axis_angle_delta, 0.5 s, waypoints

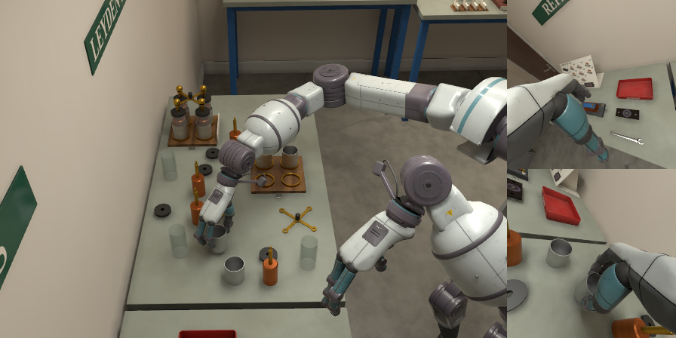R 755 -567 64, 0 0 -100, 98 18 0, 49, tips 22 23 153, 30 92 155, 5 93 155. L 778 -31 401, 0 0 -100, -100 0 0, 119, tips 22 14 152, 30 -130 154, 6 -130 154. Base. Camera 1322 352 1243, -46 -60 -65, -79 62 -1

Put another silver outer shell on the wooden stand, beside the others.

right position: -9.4 -4.4 4.2; rotation: -0.01 -0.99 -0.14 0.2; gripper: 3.5; thumb: 0.1 1.8 -0.3; index: 0.0 -1.2 -0.2; middle: 0.0 -0.7 -0.1
left position: -0.1 0.0 0.0; rotation: -0.15 -0.99 0.01 0.2
base: 0.0 0.0 0.0
